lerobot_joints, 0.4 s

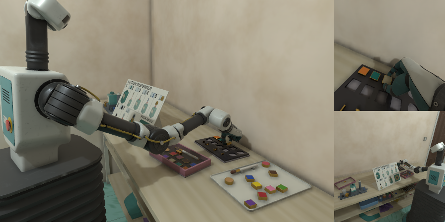R joints 59 7 50 13 -54 16, 766 -273 31, 23 30 -93, 95 -29 14, 13, tips 15 27 124, 15 64 125, 6 45 63, -10 43 56, -22 42 51. Torso joints 256. Base. Camera -221 -853 534, 67 68 -30, 72 -70 1
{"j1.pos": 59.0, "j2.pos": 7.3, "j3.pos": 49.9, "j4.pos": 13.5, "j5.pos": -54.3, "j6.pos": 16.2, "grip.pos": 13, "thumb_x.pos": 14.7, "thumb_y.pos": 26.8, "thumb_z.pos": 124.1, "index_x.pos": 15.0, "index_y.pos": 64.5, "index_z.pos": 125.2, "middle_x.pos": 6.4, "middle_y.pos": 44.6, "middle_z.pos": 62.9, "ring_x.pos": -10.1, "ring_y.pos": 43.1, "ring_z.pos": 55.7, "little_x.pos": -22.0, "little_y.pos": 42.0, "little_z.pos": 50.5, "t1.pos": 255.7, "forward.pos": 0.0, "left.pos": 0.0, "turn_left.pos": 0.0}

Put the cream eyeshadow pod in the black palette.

{"j1.pos": 62.4, "j2.pos": 8.8, "j3.pos": 44.2, "j4.pos": 19.7, "j5.pos": -55.8, "j6.pos": 16.1, "grip.pos": 0, "thumb_x.pos": 16.6, "thumb_y.pos": 37.9, "thumb_z.pos": 121.1, "index_x.pos": 17.0, "index_y.pos": 54.6, "index_z.pos": 122.3, "middle_x.pos": 6.4, "middle_y.pos": 44.6, "middle_z.pos": 62.8, "ring_x.pos": -10.2, "ring_y.pos": 43.4, "ring_z.pos": 55.6, "little_x.pos": -21.6, "little_y.pos": 42.0, "little_z.pos": 50.4, "t1.pos": 255.7, "forward.pos": 0.0, "left.pos": 0.0, "turn_left.pos": 0.0}
